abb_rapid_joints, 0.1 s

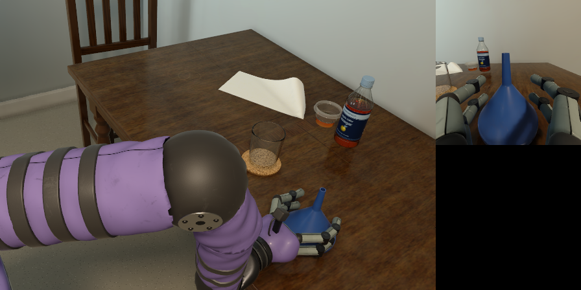R joints 36 69 18 107 -33 -77 79, 707 -134 63, 100 7 0, 7 -100 0, 76, tips 19 -46 146, 18 46 146, -18 45 147, -18 -46 146. Torso joints 478. Camera 171 -441 657, 51 60 -61, 81 -58 10
MoveAbsJ [36.2,69.3,17.9,107.3,-33.1,-77.2,78.6], vmax, fine, tool0;
g_MoveTo 75.7;
Set_thumb [18.5,-45.8,146.2];
Set_index [18.4,45.9,146.4];
Set_middle [-18.4,45.4,146.6];
Set_ring [-18.4,-45.7,146.5];
Set_torso [478.1];

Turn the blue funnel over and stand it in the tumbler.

MoveAbsJ [36.3,68.9,18.0,107.6,-33.1,-77.4,78.4], vmax, fine, tool0;
Set_thumb [18.4,-45.3,146.7];
Set_index [18.4,46.3,146.3];
Set_middle [-18.4,45.8,146.6];
Set_ring [-18.4,-46.4,146.3];
